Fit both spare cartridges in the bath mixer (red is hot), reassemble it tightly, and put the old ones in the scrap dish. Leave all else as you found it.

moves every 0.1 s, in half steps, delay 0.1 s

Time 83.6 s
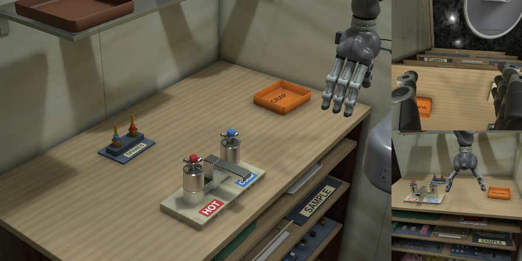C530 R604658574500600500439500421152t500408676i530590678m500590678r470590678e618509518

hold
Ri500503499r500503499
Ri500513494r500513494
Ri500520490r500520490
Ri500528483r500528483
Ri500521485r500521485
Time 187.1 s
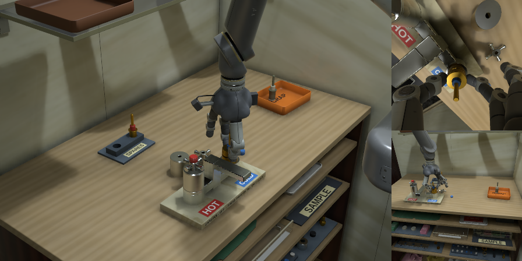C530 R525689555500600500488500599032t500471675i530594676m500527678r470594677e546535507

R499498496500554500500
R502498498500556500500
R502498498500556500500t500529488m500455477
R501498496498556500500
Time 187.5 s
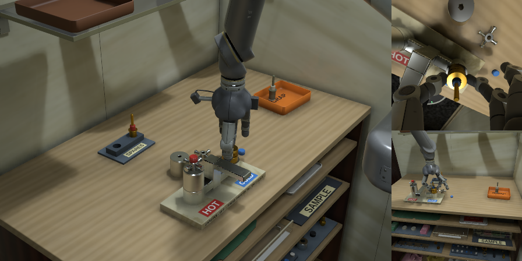C530 R524689555499600500529500596033t500471675i530594676m500527678r470594677e543537503

R501498496498548500500
R499498496500534500500
R500500500500488500500
hold
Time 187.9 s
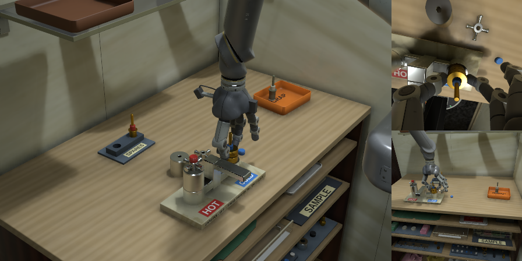C530 R525689555500600501543500590033t500471675i530594676m500527678r470594677e541537502

hold
hold
hold
R500498500t500517495m500472490
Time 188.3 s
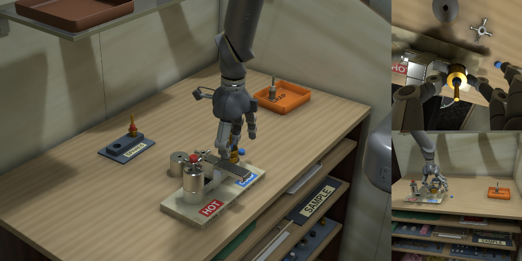C530 R525689555500600500540500592033t500471675i530594676m500527678r470594677e542537502

Rt500502500m500497500
Rt500499500m500501500
R500496500500496500500t500498500m500502500
R498488500500484500500t500497499m500502499
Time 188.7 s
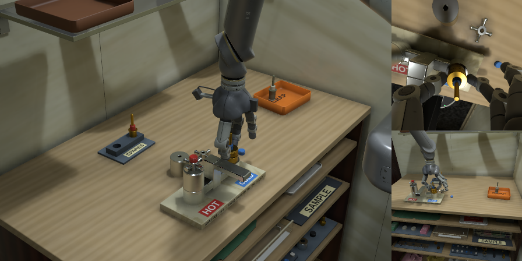C530 R525688555500600500540500592037t500469676i530594676m500530679r470594677e542537502

R490478501500468500500t500500499m500499499
R475476506500446500500t500493500i500509496m500508500r500509496
R459480508500426500500t500492501i500519490m500509500r500519490
R451490511500416498500t500492501i500520489r500519489
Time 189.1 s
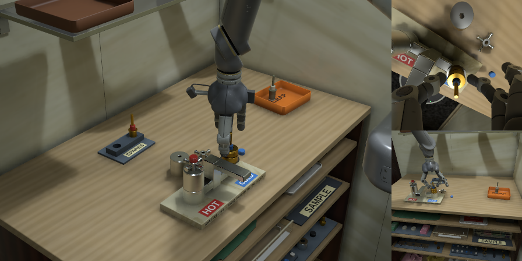C530 R519684556499600500501500600048t500464675i530603672m500535678r470603673e544534503

R451500511500414498500i500516489r500515490
R455506508500416500500t500497500i500512491r500511491
R457508510500416500500i500505496r500510492
R457512510500414500500i500509492r500507494
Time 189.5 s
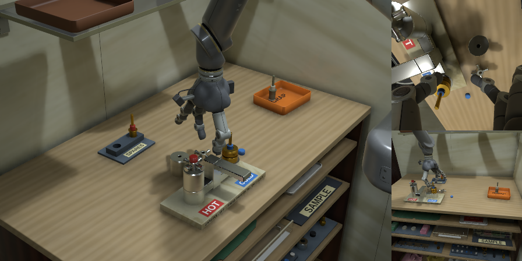C530 R510684557500600500446500584057t500459676i530618663m500539678r470618662e545537507

R455512510500416500500i500505496
R455514508500416500500i500504496r500502498
R455514510500416500500
R457516510500424500500
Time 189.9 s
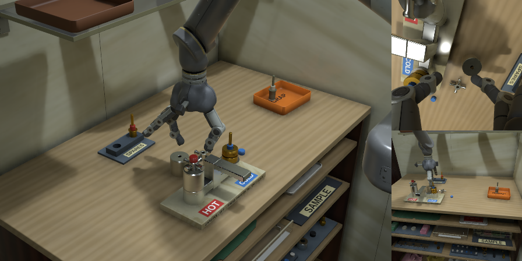C530 R500687559501600500406501534057t500459676i530623658m500539678r470624657e546542512

R459516510500436502500
R469512507500456502500
R480508505500474500500
R490502501500488500500
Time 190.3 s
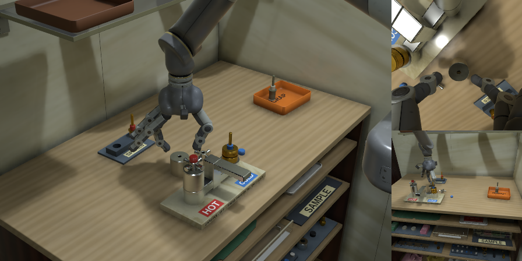C530 R492690561500600500400500492057t500459676i530625657m500539678r470625657e545550517

hold
hold
hold
R500518498
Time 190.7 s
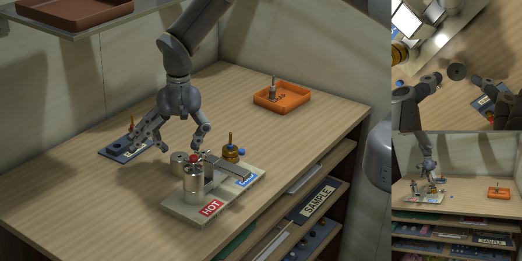C530 R492690561500600500401500488057t500459676i530625657m500539678r470625657e545551517

R499534496
R499542496
R500540498
R500530500
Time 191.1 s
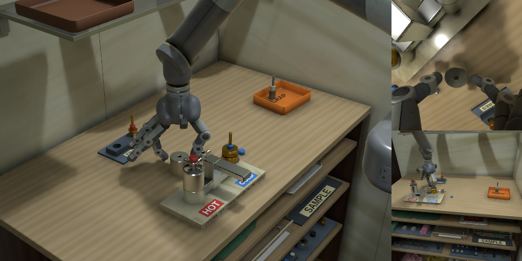C530 R492699561501600500401501489057t500459676i530625657m500539678r470625657e543557518

R500518502t500504500m500496500
R500508500t500505500m500495500
R502504500m500495500
Rt500505500m500495500
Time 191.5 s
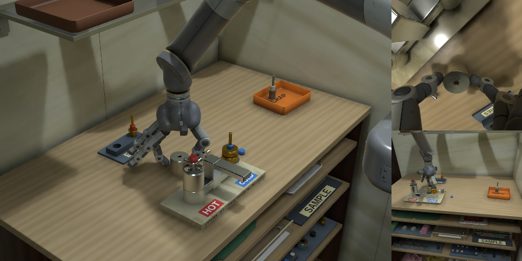C530 R492701561500600500401500489049t500462676i530625657m500535678r470625657e543559519

Ri500499501m500494499r500499501
Rt500516496i500495505m500475493r500495504
Rt500528490i500493506m500458482r500493506
R500498500t500529490i500493506m500458482r500492506
R502482500t500526492i500492506m500462485r500492506
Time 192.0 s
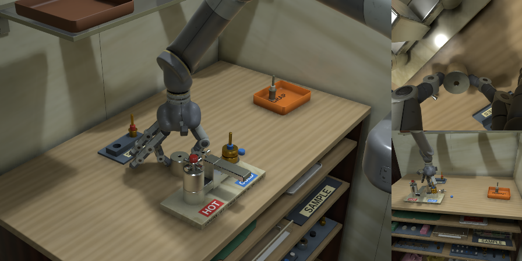C530 R492701561500600500401500489044t500465675i530620661m500532677r470620661e543559519

R506464497t500523493i500492506m500465487r500492506
R516438496t500521494i500492506m500468489r500492505
R525416494t500520495i500492505m500470490r500492505
R539406492t500519495i500492505m500472491r500492505
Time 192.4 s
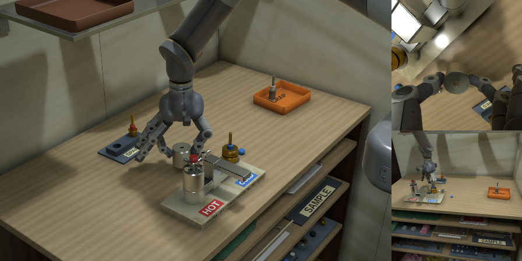C530 R495689560500600500401500488044t500465675i530609669m500532678r470608669e547547517

R551410491500500500500t500518495i500493504r500492505
R561418489i500493504m500474491r500492505e543416478
R567424486t500517496m500474492r500492504
R573430486i500495502m500475492
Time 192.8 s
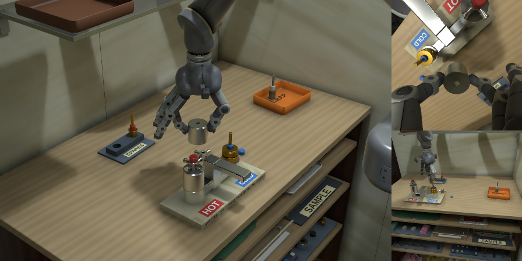C530 R507671558499600501401499488044t500465675i530601674m500533678r470599675e557528512

R575440485
R571462486t500516496i500497501r500497501
R561486487i500496501m500476493r500498501
R537506493
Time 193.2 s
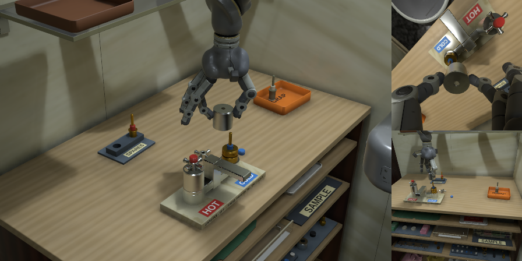C530 R521662555499600501401499488045t500465676i530597675m500532678r470595676e565518509

R516516498
R504514499m500477493
Rt500515496
hold
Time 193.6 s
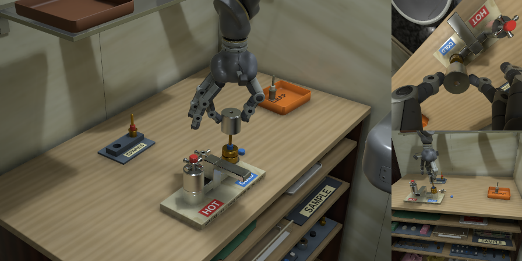C530 R525664555500600500401500488045t500465676i530594676m500533678r470594676e567517510

hold
R500512500
R500526498
R500534498
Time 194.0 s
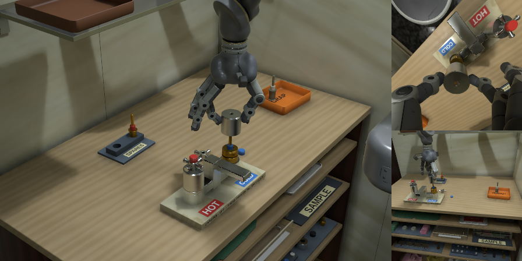C530 R525666554500600500401500488045t500465676i530594676m500533678r470594676e567518510

R500538500
R500542500
R500544500
R500542500
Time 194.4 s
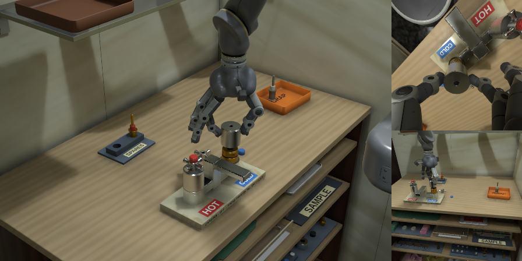C530 R525675554500600500401500488045t500465676i530594676m500533678r470594676e564523514

R500540500
R500536500
R500530500
R500520500
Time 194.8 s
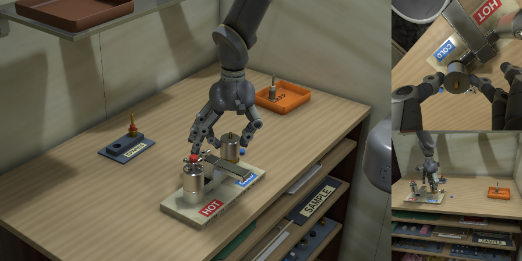C530 R525684554500600500401500489045t500465676i530594676m500533678r470594676e561529517

R500512500
hold
hold
hold
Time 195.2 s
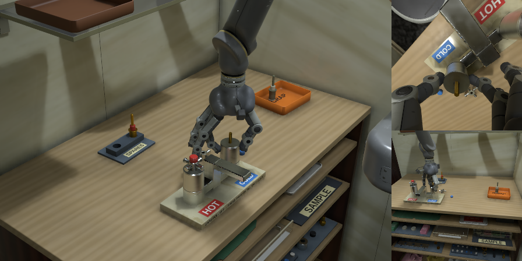C530 R525686554500600500401500488045t500465676i530594676m500533678r470594676e560532518

hold
Rt500511497m500483495
R500498500t500504499m500494499
Rt500499500m500501500
R500496500t500498500m500502500
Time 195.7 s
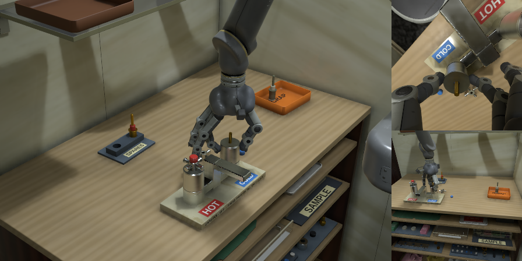C530 R525686554500600500401500488046t500464676i530594676m500534678r470594676e560532518

R500482500t500497500m500503500
R500462500t500496500m500503500
R497438505t500495500i500513493m500504500r500515492
R492426513t500504500i500531481m500495500r500530480
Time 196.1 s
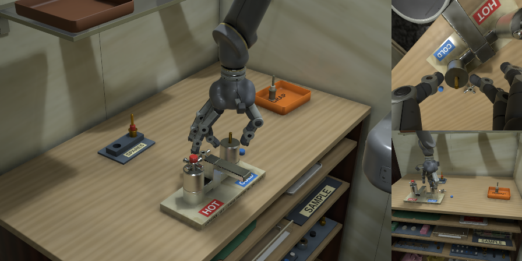C530 R524678555500600501401500488054t500460676i530596675m500538678r470597675e562526515

R480448529t500505500m500496500r500527482
R470486543t500509499i500514490m500486497r500514490
R461530554t500502500i500505496m500497500r500506495
R458562559t500504500m500496500
